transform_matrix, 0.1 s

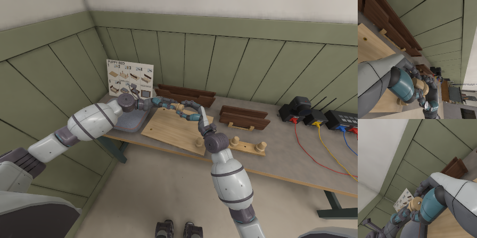R 592 29 1064, 34 94 -1, 94 -34 0, 44, tips 22 25 153, 33 90 155, 8 90 155. L 608 75 1062, -32 -95 2, -81 28 51, 26, tips 21 -35 153, 33 -81 155, 8 -82 154. Base. Head 5 50. Camera 129 6 1526, 64 6 -77, 9 -100 0
right matrix: 0.006 0.941 0.339 0.592 0.005 -0.339 0.941 0.029 1.000 -0.004 -0.006 1.064; gripper: 0.044; thumb: 0.022 0.025 0.153; index: 0.033 0.090 0.155; middle: 0.008 0.090 0.155
left matrix: 0.487 -0.814 -0.318 0.608 -0.144 0.284 -0.948 0.075 0.862 0.507 0.021 1.062; gripper: 0.026; thumb: 0.021 -0.035 0.153; index: 0.033 -0.081 0.155; middle: 0.008 -0.082 0.154
base: 0.000 0.000 0.000
head: 0.086 0.872

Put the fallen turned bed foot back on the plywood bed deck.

right matrix: 0.005 0.941 0.339 0.590 0.005 -0.339 0.941 0.023 1.000 -0.003 -0.007 1.064; gripper: 0.062; thumb: 0.022 0.016 0.153; index: 0.033 0.100 0.155; middle: 0.009 0.100 0.154
left matrix: 0.486 -0.814 -0.318 0.608 -0.144 0.284 -0.948 0.075 0.862 0.507 0.021 1.063; gripper: 0.011; thumb: 0.025 -0.070 0.139; index: 0.031 -0.060 0.148; middle: 0.007 -0.064 0.146
head: 0.087 0.872
